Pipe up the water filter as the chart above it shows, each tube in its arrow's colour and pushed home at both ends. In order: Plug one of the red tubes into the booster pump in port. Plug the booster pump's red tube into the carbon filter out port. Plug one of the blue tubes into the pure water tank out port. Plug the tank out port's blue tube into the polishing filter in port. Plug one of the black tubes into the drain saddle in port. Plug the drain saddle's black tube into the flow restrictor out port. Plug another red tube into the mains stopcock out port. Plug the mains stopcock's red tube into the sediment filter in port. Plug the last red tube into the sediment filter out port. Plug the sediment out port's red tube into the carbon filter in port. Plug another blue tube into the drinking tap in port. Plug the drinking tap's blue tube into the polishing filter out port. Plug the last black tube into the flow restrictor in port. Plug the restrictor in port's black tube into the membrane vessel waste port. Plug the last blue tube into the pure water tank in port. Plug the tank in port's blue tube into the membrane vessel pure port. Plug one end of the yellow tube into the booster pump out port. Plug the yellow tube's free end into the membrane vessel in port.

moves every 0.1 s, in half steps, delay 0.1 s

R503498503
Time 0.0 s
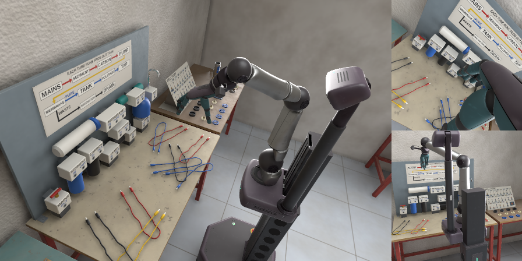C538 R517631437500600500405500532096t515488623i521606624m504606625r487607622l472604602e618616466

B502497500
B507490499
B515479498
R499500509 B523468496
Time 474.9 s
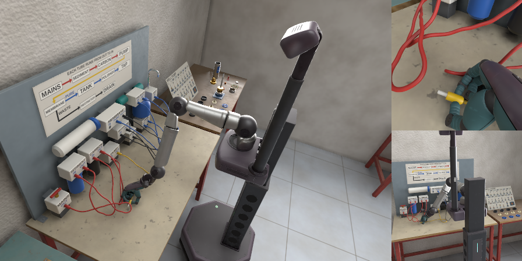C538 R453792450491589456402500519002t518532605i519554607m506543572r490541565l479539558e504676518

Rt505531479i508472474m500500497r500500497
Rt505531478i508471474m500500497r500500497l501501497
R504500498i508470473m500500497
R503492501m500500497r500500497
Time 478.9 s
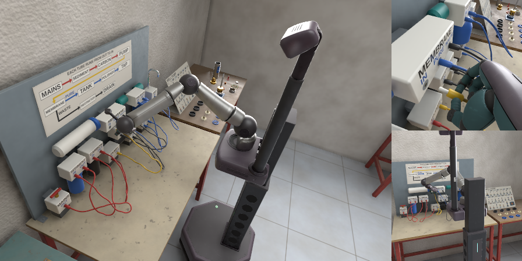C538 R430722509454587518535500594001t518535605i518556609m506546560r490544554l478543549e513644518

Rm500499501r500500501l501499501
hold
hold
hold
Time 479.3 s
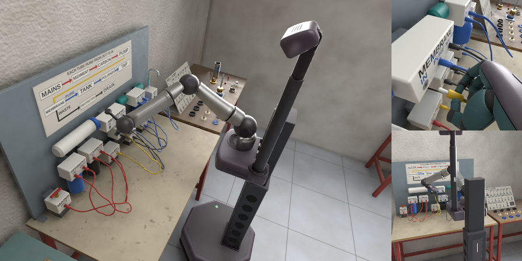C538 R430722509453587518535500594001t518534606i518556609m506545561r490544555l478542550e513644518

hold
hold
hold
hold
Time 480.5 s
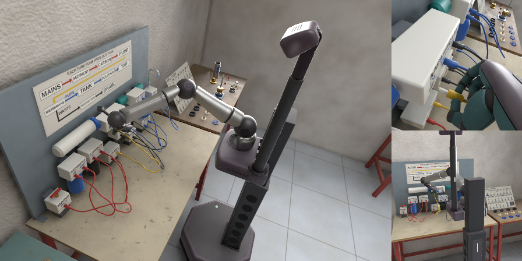C538 R427723510467593514539500592001t518534606i518556609m506545561r490544555l478542550e510649516

R501498502
R495498504
R490498507501498497500
R486500508
R486498508
R485498507500500500500
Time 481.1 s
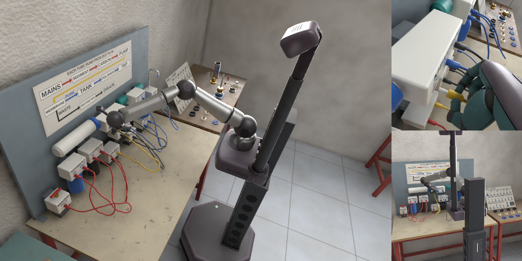C538 R425723511468594514538500592001t518534606i518556609m506545561r490544555l478542550e509651515

R487496506
R491498504
hold
Rt501515492i505479485m500500501r500499500
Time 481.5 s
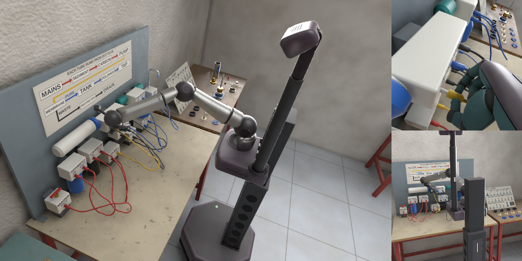C538 R423723511468594514539500592001t518534605i518556609m506545561r490544555l478542550e509652514

Rt502519489i506476482
Rt503522486i507474478
Rt503525484i507472475
R501496502t504528479i508469470
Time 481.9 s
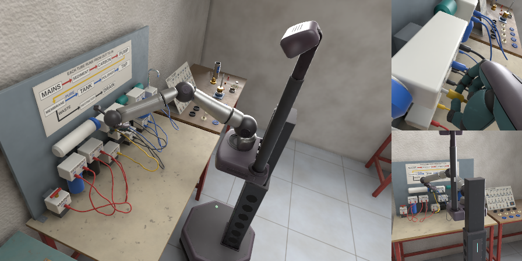C538 R423723511468594514539500592001t518535605i518556609m506545562r490543556l478542550e508652514

R501490502t504529478i509468468
R501486502
R501484502
R499486503
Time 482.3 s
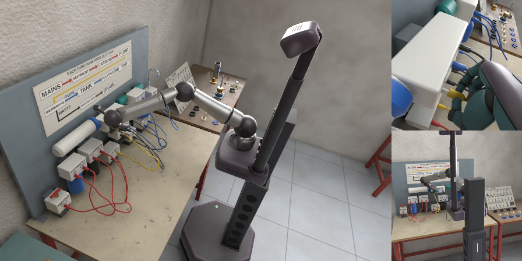C538 R423722511468594514539499592000t517537605i518558609m506545562r490543556l478542550e509652514

R495490504
R490490507
R484492507
R480492509
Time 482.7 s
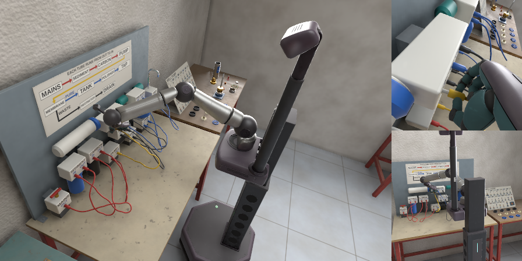C538 R423722512468594514539499592000t516537605i518559609m506545562r490543556l478542550e508653514

R478492510
R482494508t507526480
R481492511
R481492511
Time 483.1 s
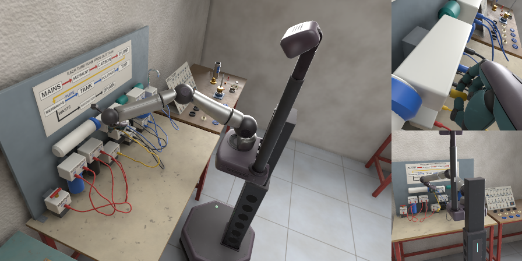C538 R420722512468594514539500592000t514538604i518559609m506545562r490543556l478542550e507655512

R481492511
hold
hold
hold
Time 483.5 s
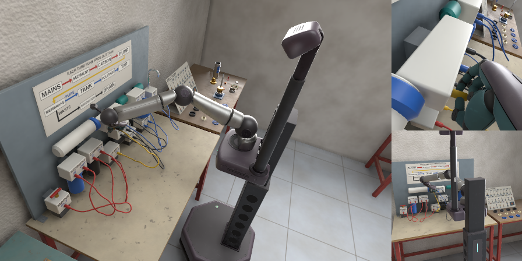C538 R419722512468594514539500592000t513539603i518560609m506545562r490543556l478542550e507656511

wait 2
R494494507t506520486i507470478
R497498503500500500500t502507496i502488495
R501498502t500499500i500501500
R504498498t501497500i500503500
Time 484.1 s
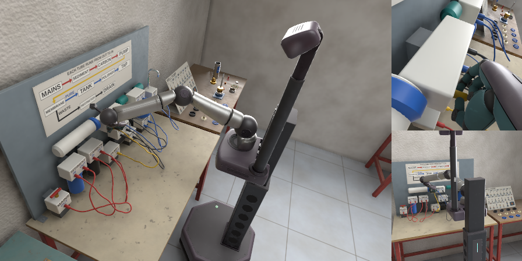C538 R419722513468594514539499592000t513538603i518560610m506545562r490543556l478542550e507656511

R507490497t501495501i500505499
R521478497t501483502i498515497m500499505r500498504l501498502
R549458502t500477508i497528506m500498507r500499504l501498505
R581444514t500476516i497532516m500499508r500498507
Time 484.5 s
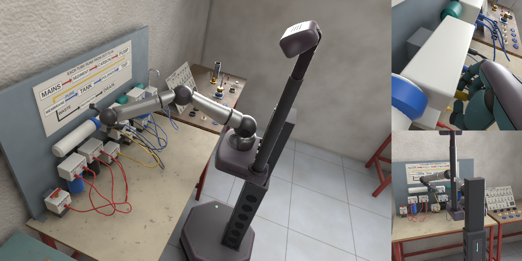C538 R419720512468594514539499592015t514527605i517571609m506544565r490542557l478541551e508653513

R613442537501500502500t500472517i499530513m500500506r500500504l500499506
R636446559502500504500t501474511i501517506m500500505
R651456581t503482504r500500502l500500504
R656464592502500504500t501491500m500500502r500500502
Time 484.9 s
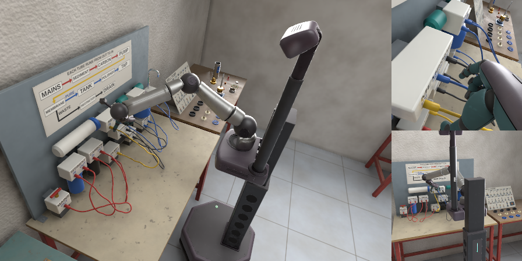C538 R435712517466593515539500592066t514493624i515606623m506543573r490541563l478539558e520636526

R655472601502500504500r500500502
R655478605r500500502
R652482609502498504500
R651486612t500499500r500499501
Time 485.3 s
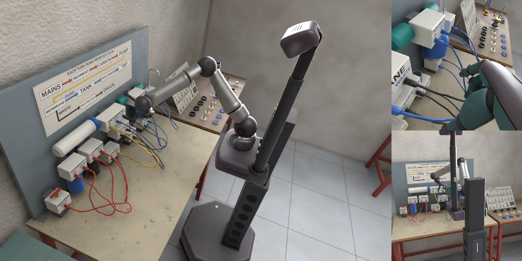C538 R458708532464592515538500592071t515488623i515606623m506544574r490541565l478539560e540621537

R650488612502498504500
R648490613502500504500e648432508
R646492614502500504500e647438491
R646494614502500504500e642442473
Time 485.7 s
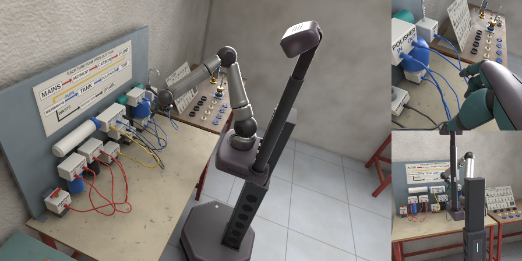C538 R480706549461591516537500593072t515487623i515606623m506544574r490540566l478539560e562609539

R645496617502500504500e634446453
R644496615e622450436
R643498618502500504500e606458424
R643500618502500504500e587464417
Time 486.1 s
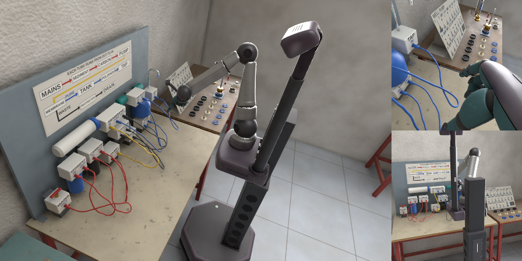C538 R501705567460590516537500593072t515488623i515606623m506544574r490540566l478539560e582601532

R643500618502500505500e568472421
R643502618e551480433
R641504618502498505500e541488455
R641506618e537496479
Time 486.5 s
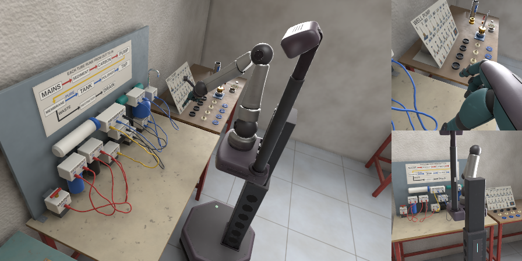C538 R522706585457589517537500593072t515488623i515606623m506544574r490540566l478539560e591598521

R639510619502498505500
R636512616
R617516599502500505500
R591518575
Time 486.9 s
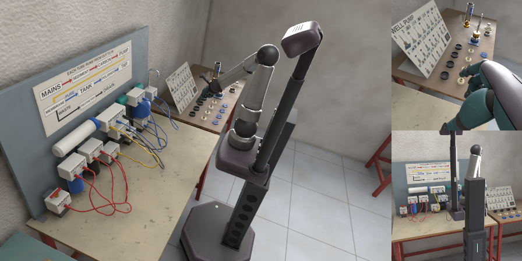C538 R542707603455588517535500594072t515488623i515606623m506544574r490540566l478539560e597598523

R558514546
R530508524
hold
hold
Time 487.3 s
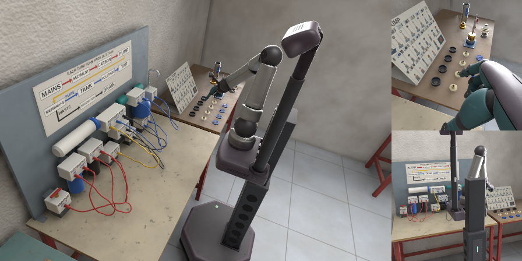C538 R551709611453587517535500594072t515488623i515606623m506544574r490540566l478539560e601600527

hold
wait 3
R497500497
hold
hold
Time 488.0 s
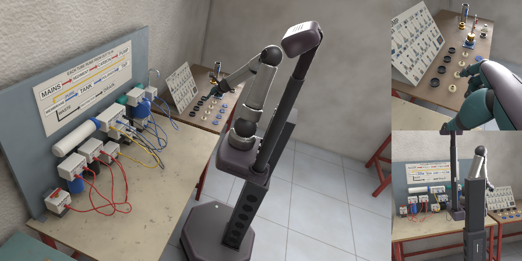C538 R551709611454587518536500593072t515488623i515606623m506544574r490540566l478539560e601600527

hold
hold
hold
hold
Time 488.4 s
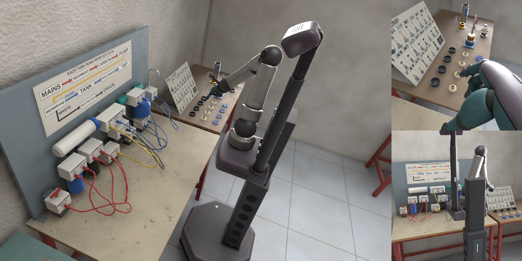C538 R551709611454587518536500593072t515488623i515606623m506544574r490540566l478539560e601600527

hold
hold
hold
hold
